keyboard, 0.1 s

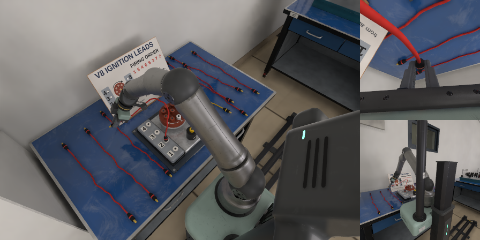R -305 841 560, -51 85 -17, 30 -1 -95, 15. Base. Camera 1768, 0 82 57, 100 0 0

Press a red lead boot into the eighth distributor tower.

> d16 r15 w8 i1 e2 l4 x15
